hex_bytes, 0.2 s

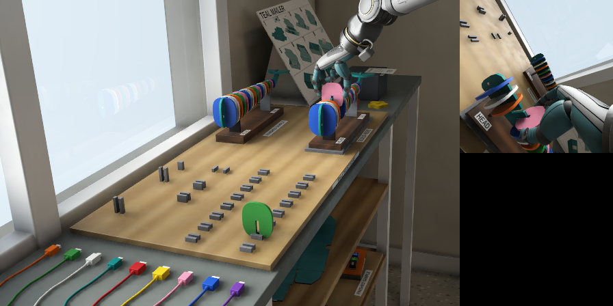R 205 327 1273, 12 97 22, -90 1 44, 28, tips 13 12 104, 13 68 105, 5 38 52. Base. Camera 457, -2 34 94, 100 6 0

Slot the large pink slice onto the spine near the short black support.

80B7FF828800800800D85800800800800800800800800800800800800
